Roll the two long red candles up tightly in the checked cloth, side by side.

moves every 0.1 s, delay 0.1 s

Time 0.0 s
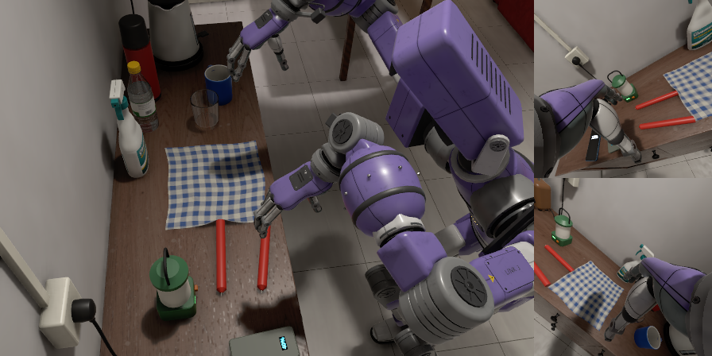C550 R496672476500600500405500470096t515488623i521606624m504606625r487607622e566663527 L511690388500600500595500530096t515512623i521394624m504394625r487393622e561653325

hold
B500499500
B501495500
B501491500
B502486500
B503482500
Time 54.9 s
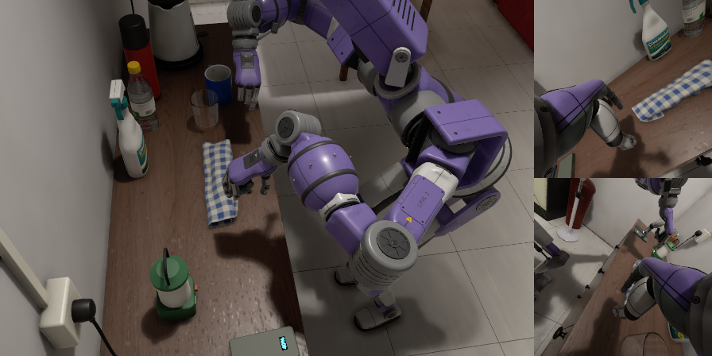C550 R489718503493600499512500401017t515524624i515570625m506544574r490540566e526694583 L489714422500600500599500512040t515491624i515415625m506457574r490460566e549678359

done
